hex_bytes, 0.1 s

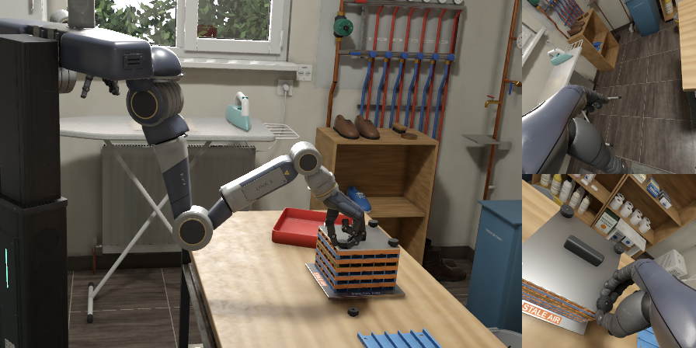R 235 606 1551, -1 100 0, 99 1 13, 18, tips 18 29 124, 23 63 125, 6 61 125, -10 40 59, -21 40 53. L -467 382 2099, 0 100 0, -67 0 -74, 96, tips 15 12 123, 21 -106 124, 4 -106 125, -13 -107 122, -28 -104 102. Base. Camera 746, 2 28 96, 100 -6 0

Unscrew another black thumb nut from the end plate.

8077F98007F780D55DF7B800800800800800800800800800800800800800800800800800800800800800000800800800800800800800800800800800800800800800800800800
